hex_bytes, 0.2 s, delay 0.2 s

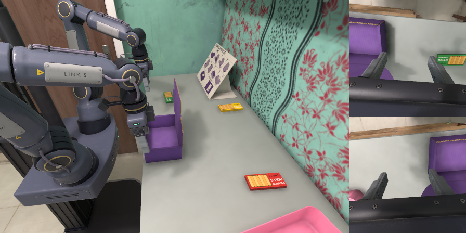R -109 398 437, 9 100 1, -11 0 99, 78. L -152 398 834, 9 100 2, -11 -1 99, 78. Base. Camera 1402, -3 58 81, 100 4 0

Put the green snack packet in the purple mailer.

8008008008008008004AE71BA258BD83A82BBC44A5800800800
